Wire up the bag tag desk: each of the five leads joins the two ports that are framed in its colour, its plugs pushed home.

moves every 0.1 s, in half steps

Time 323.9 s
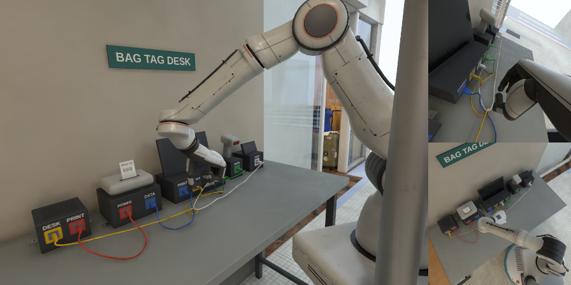C511 R487580448487598517580500560000t525553655i526581656m508562605r486557594l470556584e555467381

hold
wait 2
R496502504t500494500i499506500
R488506513t500488500i498511500
R474512528
R463516539
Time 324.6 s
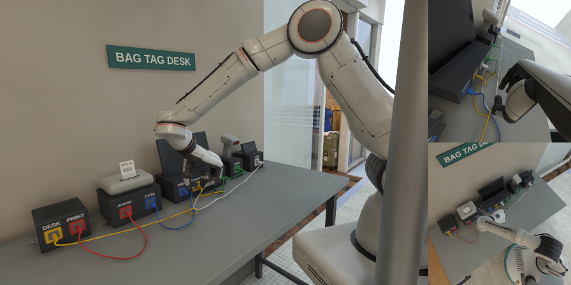C511 R483582451487598517580500560012t525543655i525590656m508562605r486557594l470556584e552470382

R452520548
R449522551
R456528544
R466532534
R481534518503498503500
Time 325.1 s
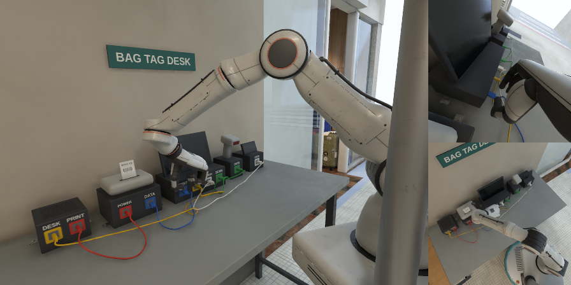C511 R471589462488598517580500560015t525541655i525592656m508562605r486557594l470556584e540481390

R493532507
R501526501
R503520500
R501512499
R501508499
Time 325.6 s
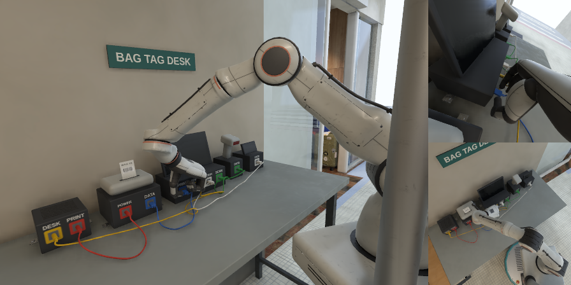C511 R470595464486597518580500561015t525541655i525592656m508562605r486557594l470556584e538483391

hold
hold
Rt500504500i500497500
Rt500506500i501495500
hold
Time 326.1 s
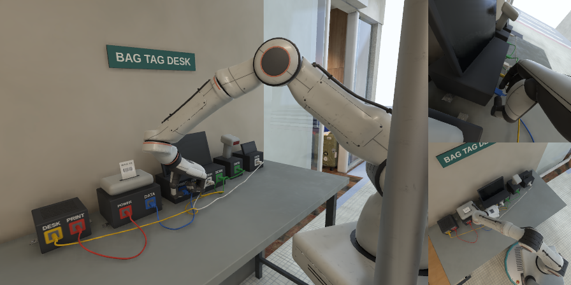C511 R470596464486597518580500561010t525544655i525590657m508561605r486557594l470556584e538483391

Ri500495500
Ri500495500
Rt500502500i500495500
Rt500503500i501494500
Rt500499500i501494500
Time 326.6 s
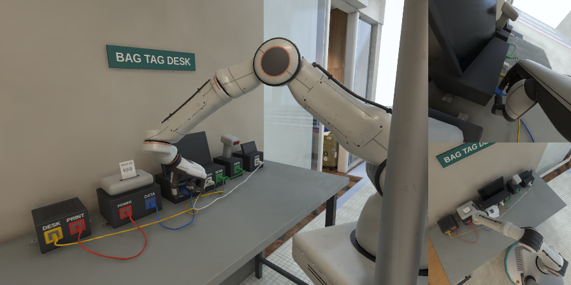C511 R470596464486597518580500561004t525548655i526584657m508561605r486557594l470556584e538483391

Rt500504498i500495497r500500499
Rt501515493i502486491m501500496r500500496l500500497
Rt503526486i505477484m501500495l501500496
Rt504527485i506475483r500500496
Rt504527486i506474484m500500495r500500496l501501496
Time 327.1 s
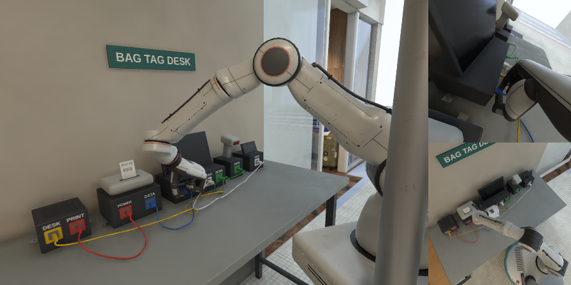C511 R470596464486597518580500560000t525550653i526581656m509562601r486557590l470556581e538483391

Rr500500496
Rm500500496r500501496l501501497
Rm500500496r500501496l500501497
hold
Rm500500496r499501496l500501497
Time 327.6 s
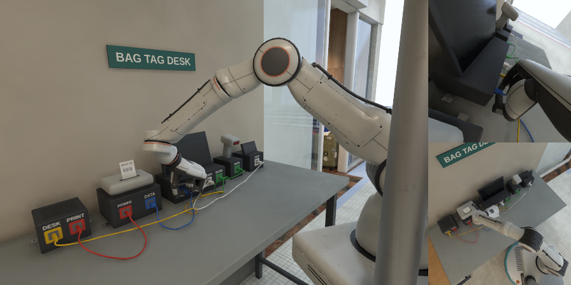C511 R470596464486597518580500560000t525551653i526581656m509562594r486558584l470558576e538483391

Rm500501496l500501497
hold
Rm500502498r500502498l500501498
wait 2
R503498497m500500499r499502499
R505498494
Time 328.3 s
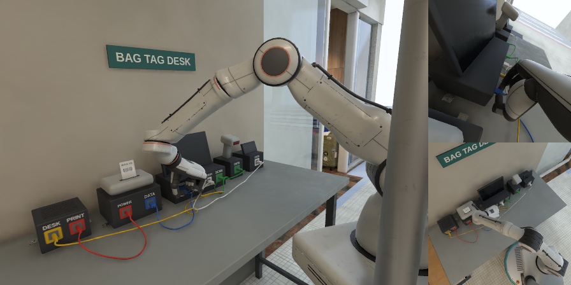C511 R470596464486597518580500561001t525551653i526582656m509564589r486560580l469559572e538483391

R508500491
R503500500
hold
hold
hold
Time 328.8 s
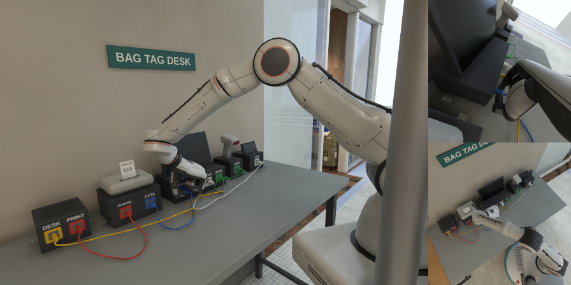C511 R470596464486597518580500561001t525551653i526581656m509564589r485561579l469559572e538483391

hold
hold
R499498501500504500500
R494498503500510500500
R492498506499512501500
R492498509499510501500
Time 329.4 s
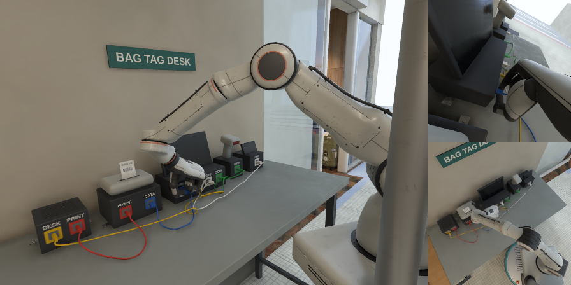C511 R470596464488598518584501555000t523551653i526582656m509564589r485561579l469559572e536486392

R492498509501506501500
hold
hold
R490496510500504500500
R485496513500510500500
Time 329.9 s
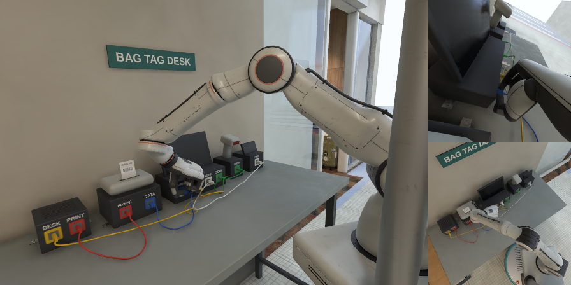C511 R470596464489597519587500550000t521552653i526582656m509564589r485561579l469559572e535487393

R486496512500508500500
hold
hold
R485496513500502500500
R483496515500504500500
